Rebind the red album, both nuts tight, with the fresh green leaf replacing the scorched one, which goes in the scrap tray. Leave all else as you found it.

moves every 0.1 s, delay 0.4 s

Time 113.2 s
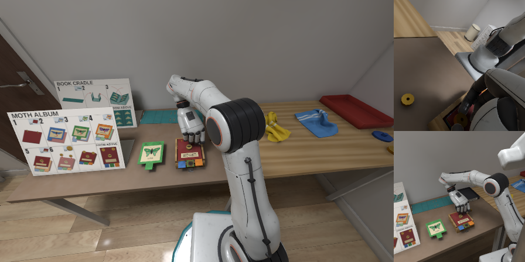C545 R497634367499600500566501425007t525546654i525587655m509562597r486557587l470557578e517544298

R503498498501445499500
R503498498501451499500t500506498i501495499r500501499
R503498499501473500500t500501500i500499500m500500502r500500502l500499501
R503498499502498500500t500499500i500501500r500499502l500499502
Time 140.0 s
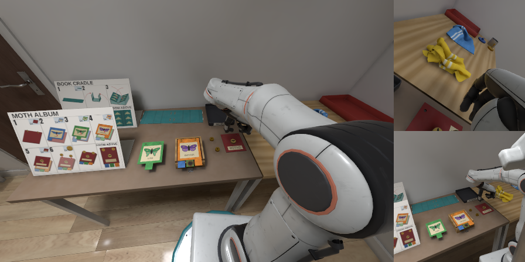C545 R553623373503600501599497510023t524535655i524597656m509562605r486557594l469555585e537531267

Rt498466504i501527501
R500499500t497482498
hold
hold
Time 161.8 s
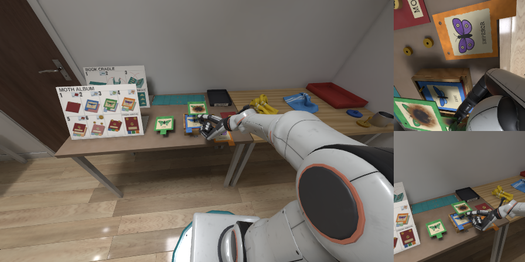C545 R506615397423501564499600498000t522557676i523576678m509564589r486561580l469559572e540531263

R528500543497501499500
R529499544496502499500
R529499543496502499500
R529499543497501499500
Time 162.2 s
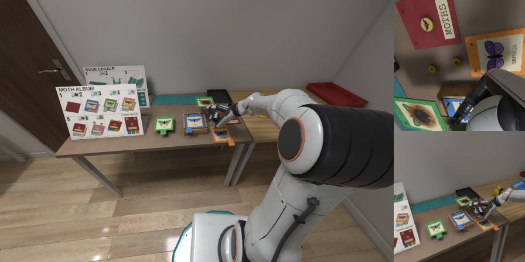C545 R518616417423507564501600491000t522557676i523576678m509564589r486561580l469559572e545535283

R529500543497501499500
R527499541497501499500
R524499537497502499500
R517499526
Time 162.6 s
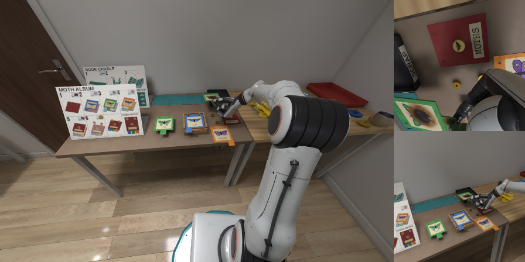C545 R531616436424513563503599484000t522557676i523576678m509564589r486561580l469559572e551544301

R509498515500501500500
R504497507
hold
hold
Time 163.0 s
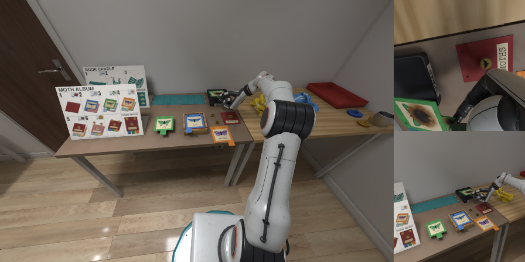C545 R541617451424518563505597478000t522557676i523576678m509564589r486561580l469559572e557556316

R500499499
B501500500
B510499500
B525496500
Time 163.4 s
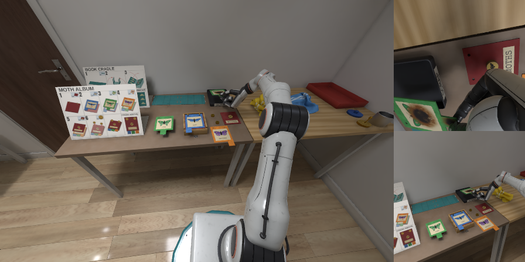C545 R542617454424518563504597478000t522557676i523576678m509564589r486561580l469559572e557558318

B538494500
B543493500
B538494500
B524497500
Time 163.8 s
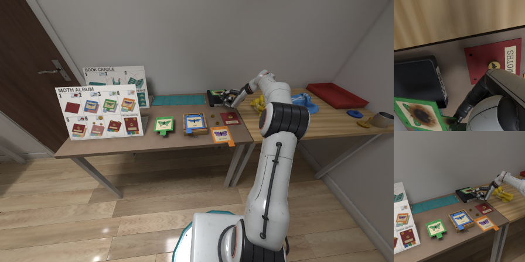C544 R543616454425517564504598478000t522557676i523576678m509564589r486561580l469559572e558558319

hold
hold
R500498498
hold
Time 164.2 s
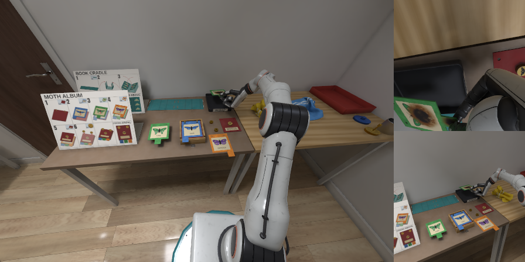C545 R542617453424518563504597478000t522557676i523576678m509564589r486561580l469559572e557558317

hold
hold
hold
R500502502497500500500
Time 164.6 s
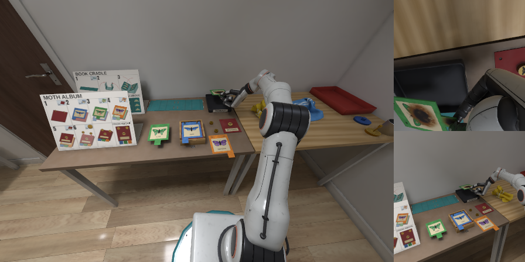C545 R543617454425518563504597478000t522557676i523576678m509564589r486561580l469559572e557558318

R500506506494500500500
R499510510490500499500
R499512511489500499500
R500512509490500500500
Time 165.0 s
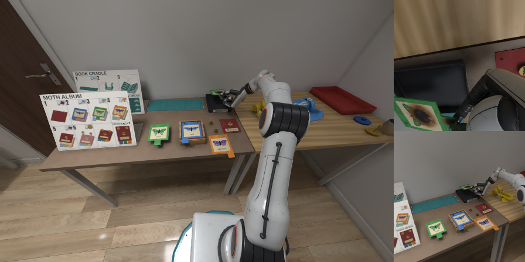C545 R543617454425519563504597477000t522557676i523576678m509564589r486561580l469559572e558559319

R500510506493501500500
R500510503
R499511501
R500510500
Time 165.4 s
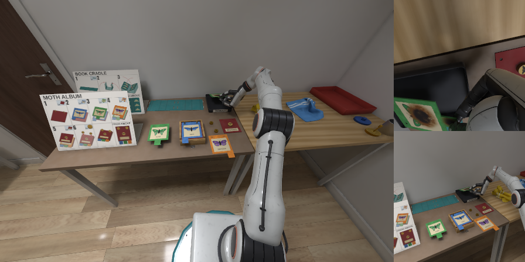C545 R543623458425529559506592461000t522557676i523576678m509564589r486561580l469559572e559573329

R500508500t501510497i502491497
R501504499500500500500t500503499i500497499
Rt500499500i500501500
Rt500499500i500501500
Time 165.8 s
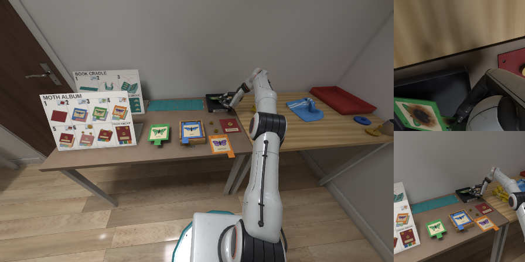C545 R542628459425531559505591459000t522557676i523576678m509564589r486561580l469559572e559576331

Rt500498500i500502500
Rt500498500i500502500
Rt500494500i499506500m500499502r500499502l500499502
Rt500492500i499509500m500500503r500498506
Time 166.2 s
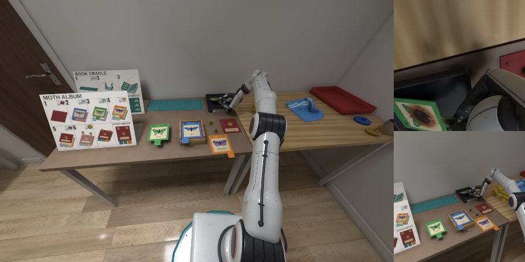C545 R543629459425531559505591459000t522555677i523578678m509564589r486561580l469559572e559576331

Rm500500507r500498505l501497507
Ri499504500m500496509r500498510l501498505
Rm500498510
Rm499501506r500499506l501498504
Rm499502505r500500503
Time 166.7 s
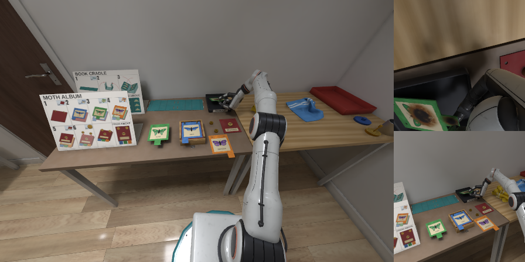C545 R543629459425531559505591459005t521548677i523585678m509564591r486559584l469558574e559576331

Rl501499503
Rl500500502
Rm500499502l500501502
hold
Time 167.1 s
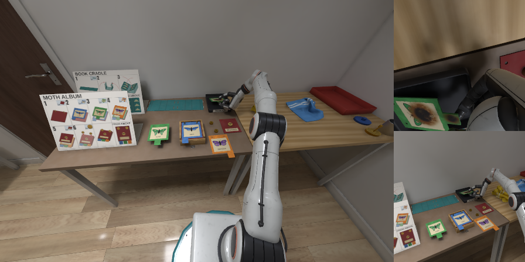C545 R543629459425531559505591459007t521546677i522587678m509563602r486557592l470555581e559576331

hold
hold
hold
R499499499
Ri501500500m499500500
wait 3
